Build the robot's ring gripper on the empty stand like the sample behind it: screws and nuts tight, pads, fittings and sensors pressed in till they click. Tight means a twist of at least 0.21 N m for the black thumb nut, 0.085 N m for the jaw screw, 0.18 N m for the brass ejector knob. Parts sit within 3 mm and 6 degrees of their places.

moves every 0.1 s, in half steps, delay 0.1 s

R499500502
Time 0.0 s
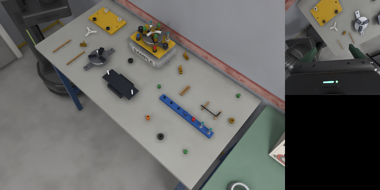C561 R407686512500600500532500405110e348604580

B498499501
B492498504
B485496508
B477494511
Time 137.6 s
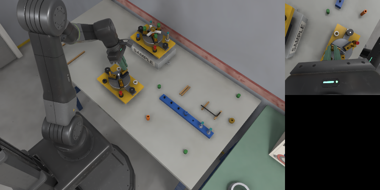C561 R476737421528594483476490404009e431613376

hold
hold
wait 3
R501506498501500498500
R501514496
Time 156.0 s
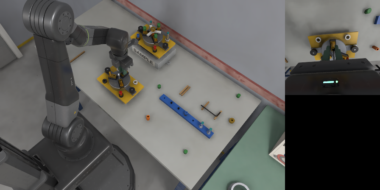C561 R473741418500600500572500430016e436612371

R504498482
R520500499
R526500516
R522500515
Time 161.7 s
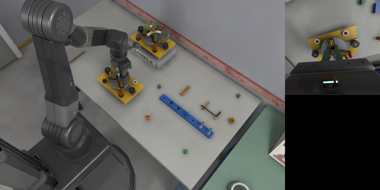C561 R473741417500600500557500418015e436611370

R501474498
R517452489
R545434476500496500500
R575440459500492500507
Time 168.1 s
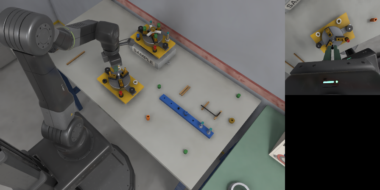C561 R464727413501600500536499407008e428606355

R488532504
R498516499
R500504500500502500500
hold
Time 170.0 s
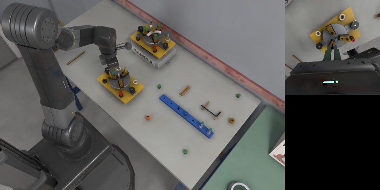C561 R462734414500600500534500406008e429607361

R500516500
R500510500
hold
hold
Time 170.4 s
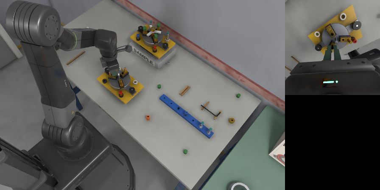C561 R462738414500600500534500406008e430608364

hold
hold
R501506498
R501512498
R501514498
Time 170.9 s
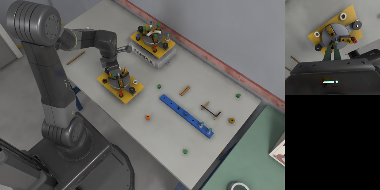C561 R462739414500600500534500406008e430608364

R498512499
R498508499
hold
hold
R501504498499544502500
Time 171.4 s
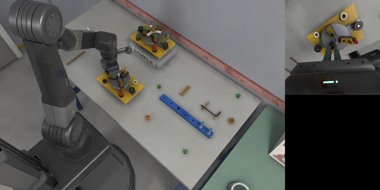C561 R462740414500600500534500406008e430609366

R501504498499588502500
R501504498500606500500
R501504498500606500500
R501504498500606500500
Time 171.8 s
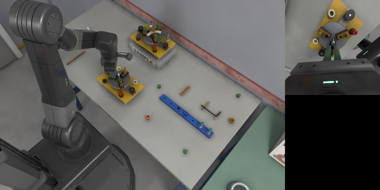C561 R462740414500600500484500401008e431609366

R499504497499600502510
R499504497500564500506
R499504497500524500500
hold
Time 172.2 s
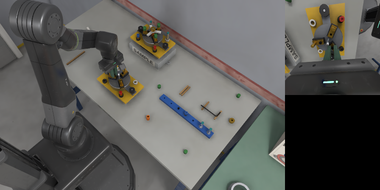C561 R462740414500600501427500431008e431609366

hold
hold
R501498498500496500500
R496498500500466500500
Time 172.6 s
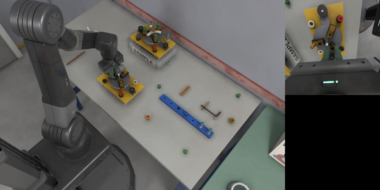C561 R462741414500600500426500433014e431609366

R491500501500436500500
R490500503500422500500
R491500501500428500500
R493500495500456500500
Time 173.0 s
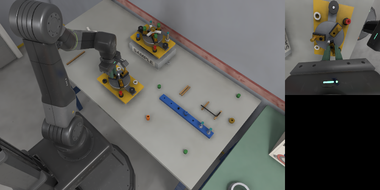C561 R461741414500600500457500410014e430609367

R498500489500484500500
R513500488
R528500487
R527500497
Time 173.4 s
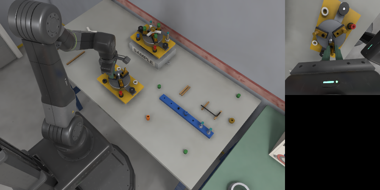C561 R461741413500600500476500403015e430609366

R513500511
R489498517
R471498510
R472498500503500499500
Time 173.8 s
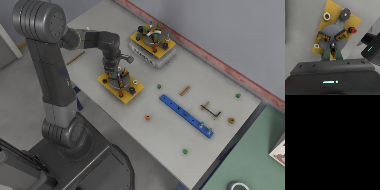C561 R463741414499600499476499403016e431610368

R488498487
R511500481
R528500487
R526500499
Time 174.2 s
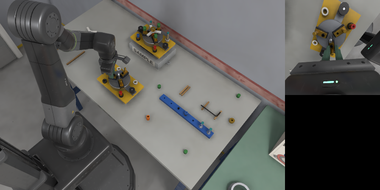C561 R461741413500600501476501403015e430609366

R513500511
R490500515
R472498511
R472498500
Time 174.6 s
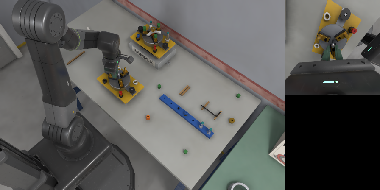C561 R463741414500600500476500403015e431610368

R488498487
R511500481
R528500487
R526500499
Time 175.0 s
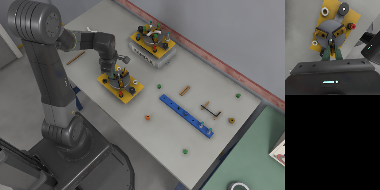C561 R461741413500600501476501403015e430609366

R510500512
R487500517
R472498511
R475498499
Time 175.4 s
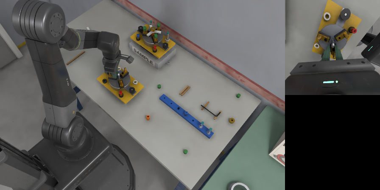C561 R463741414500600500476500403016e431610368

R488498487
R511500483
R528500487
R526500499
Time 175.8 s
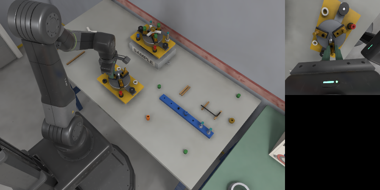C561 R461741413500600501476501403015e430609366

R513500511
R487500517
R471500510
R472498500
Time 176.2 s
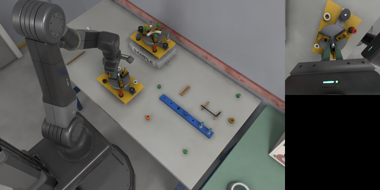C561 R463741414500600500476500403016e431610367

R488498487
R511498481
R528500487
R526500499
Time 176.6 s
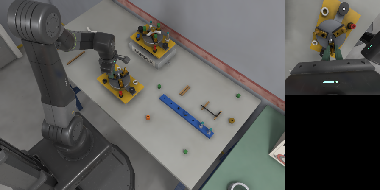C561 R461741413500600501476501403015e430609366

R513500511
R490500515
R471500510
R472498500
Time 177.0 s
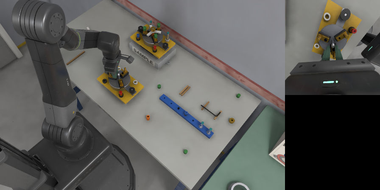C561 R464741414500600500476500403015e431610367

R488498487
R511500481
R528500487
R526500499
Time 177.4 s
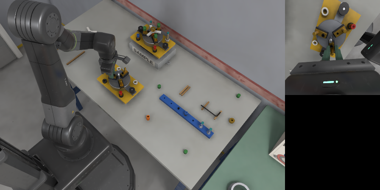C561 R461741413500600501476501403015e430609366

R513500511
R489498517
R471498510
R472498500
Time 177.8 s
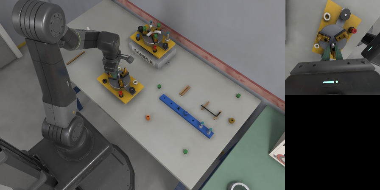C561 R464741414500600500476500403016e431610368

R488500487
R511500481
R528500487
R526500499
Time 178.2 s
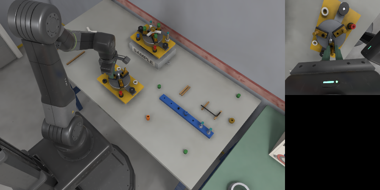C561 R461741413500600501476501403015e430609366

R513500511
R489498517
R471498510
R472498500
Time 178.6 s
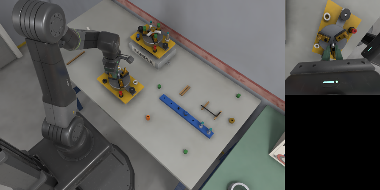C561 R464741414500600500476500403016e431610368

R488498487
R511500481
R528500487
R526500499
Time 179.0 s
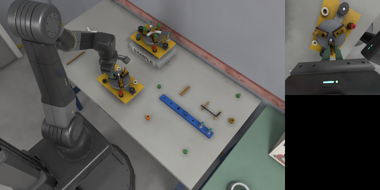C561 R461741413500600501476501403015e430609366

R513500511
R489500517
R471498510
R472498500
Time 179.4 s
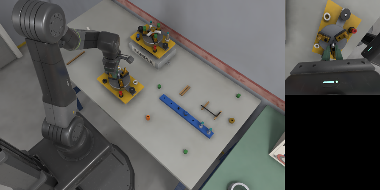C561 R463741414500600500476500403016e431610368

R488498487
R511500481
R529500485
R524500487
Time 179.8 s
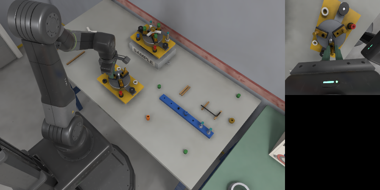C561 R461741413500600501476501403015e430609366

hold
hold
hold
R502500505
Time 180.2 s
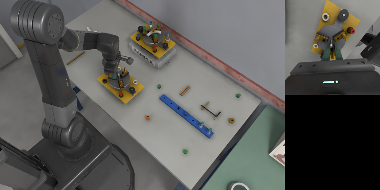C561 R464741413500600501476501403015e431609366

R503500514
R487500517
R471500510
R472498500
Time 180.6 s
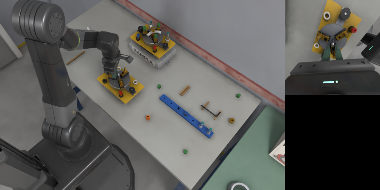C561 R463741414500600500476500403015e431610367

R488498487
R511500481
R528500487
R527500497
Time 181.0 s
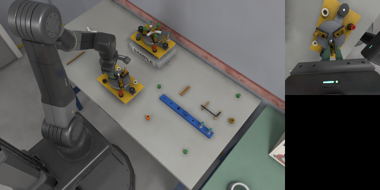C561 R462741413500600501476501403015e430609366

R513500511
R489500517
R472500513
R479498505
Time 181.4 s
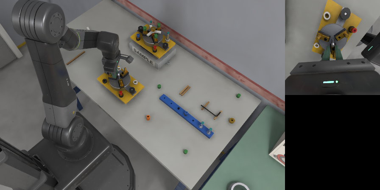C561 R463741414500600499476499403015e431610368

R492498497502496501500
R503500492502466501500
R507500494502434501500
R505500498502420501500
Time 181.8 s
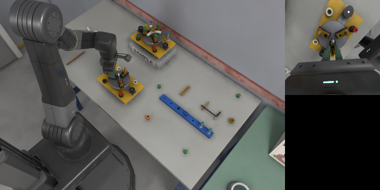C561 R461741414500600500493500400014e430609367

R505500498500426500486
R503500497500454500500
R501498498500482500500
hold
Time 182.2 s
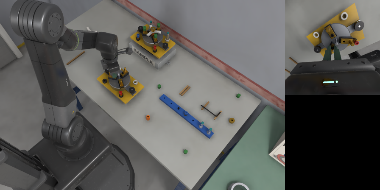C561 R462741414499600500536501407009e431609367

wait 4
R498496499
hold
hold
R498496499500546500500
R498496499500584500500
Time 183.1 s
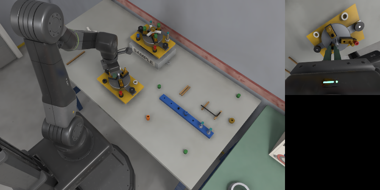C561 R462741414500600500533500405009e431609367

R498496499500564500500
hold
hold
hold
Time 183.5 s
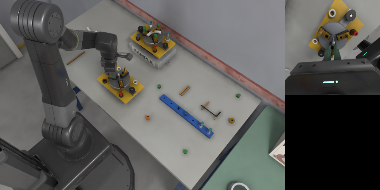C561 R462741414500600500496500400009e431609367

R500496500502546501500
R500496500502584501500
R500496500500564500500
hold
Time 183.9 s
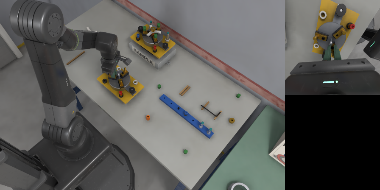C561 R462741414500600500461500408009e431609367

hold
hold
R500496500500546500500
R500496500500584500500
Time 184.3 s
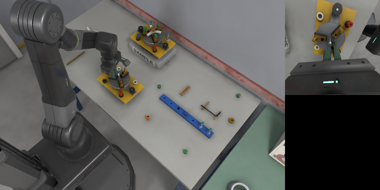C561 R462741414500600500454500411009e431609367

R498498499502562501500
R499498497502522501500
R499498497500504500500
hold
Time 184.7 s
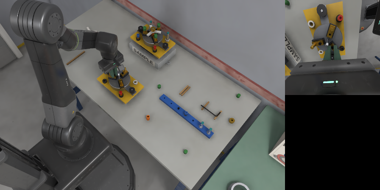C561 R462741414499600501425500434008e431609367

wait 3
R499498497500500500510
R499498497500500500506
hold
hold
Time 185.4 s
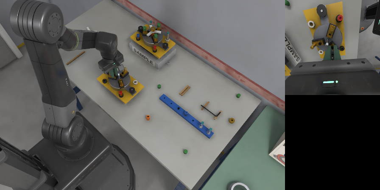C561 R462741414500600500425500434015e431609366

R500492500
R500476500
R506452496500496500500
R516428491500490500500
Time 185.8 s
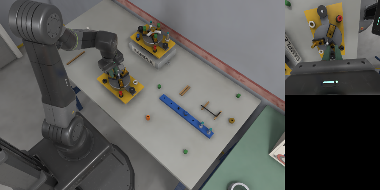C561 R462739414500600500425500434014e430609365

R537432482500478500508
R562464470500462500500
R585498459500448500500
R600522454500440500500
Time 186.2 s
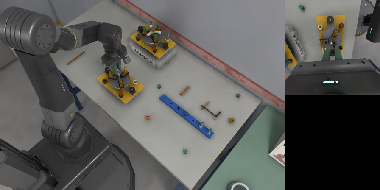C561 R470727410499600501437500423014e429606355

R606532450499436497500
R609534448499434497500
R609534448501434498500
R608536450501436498500
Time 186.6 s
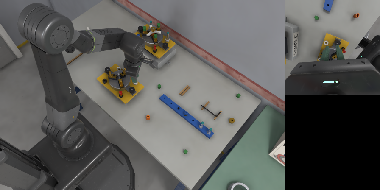C561 R492732400499600501478500403022e440609359

R606536450499436497500
R606534450499434497500
R607534448499434497500
R607534448499434497500
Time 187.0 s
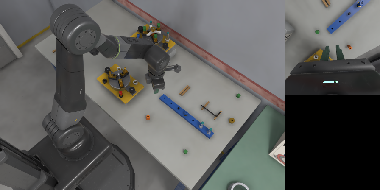C561 R515740390499600501525501403022e456614363

R601536452501440498500
R585536459501448498500
R562534470499462497500
R533530485499478497500
